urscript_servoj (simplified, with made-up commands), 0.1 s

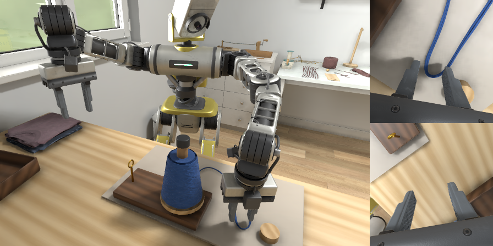R joints 114 28 -97 63 107 -103 161, 540 -199 249, 1 1 -100, 81 -58 0, 50. L joints 90 16 -101 30 101 -88 25, 609 234 37, -8 -2 -100, -20 98 0, 35. Torso joints 274. Base. Camera 1030 158 495, -88 -14 -46, -17 99 2
right: servoj([1.9836, 0.4939, -1.6883, 1.0933, 1.8636, -1.7957, 2.8030])
right: rq_move(139)
left: servoj([1.5636, 0.2788, -1.7664, 0.5240, 1.7714, -1.5363, 0.4394])
left: rq_move(173)
set_torso([0.274])
set_base([0.000, 0.000, 0.0000])

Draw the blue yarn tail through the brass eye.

right: servoj([1.9808, 0.5396, -1.6674, 1.1403, 1.8807, -1.7429, 2.7760])
right: rq_move(146)
left: servoj([1.6530, 0.4361, -1.8145, 0.8370, 1.8149, -1.5342, 0.5688])
left: rq_move(157)
set_torso([0.272])
set_base([0.000, 0.000, -0.0003])
